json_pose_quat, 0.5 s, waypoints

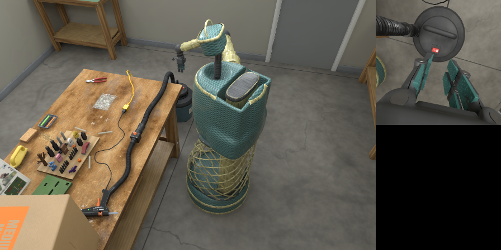R 826 -535 654, -1 0 -100, 37 -93 -1, 33. Base. Camera -704 1151 2355, 44 -50 -74, -78 -63 -4
{"arm": {"position": [0.826, -0.535, 0.654], "rotation": [0.002, -0.982, -0.187, 0.006], "gripper": 0.033}, "base": [0.000, 0.000, 0.000]}

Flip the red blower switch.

{"arm": {"position": [0.828, -0.536, 0.522], "rotation": [0.001, -0.982, -0.186, 0.003]}}
